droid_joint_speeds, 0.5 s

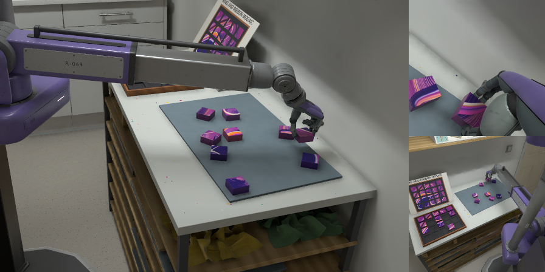R joints -19 86 293 13 -51 -22, 861 329 73, 0 0 -100, 81 59 0, 45, tips 15 17 122, 24 78 123, 6 77 123, -8 29 65, -17 31 57. Torso joints 695. Base. Camera 893 -1068 827, -21 84 -50, 96 27 5

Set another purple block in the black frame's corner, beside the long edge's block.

[-0.10, 0.02, -0.067, -0.08, 0.00, 0.13, 0.68, 0.000, 0.000, 0.000, 0.000, 0.000, 0.000, 0.000, 0.000, 0.000, 0.000, 0.000, 0.000, 0.000, 0.000, 0.000, 0.000, 0.000, 0.000, 0.000]
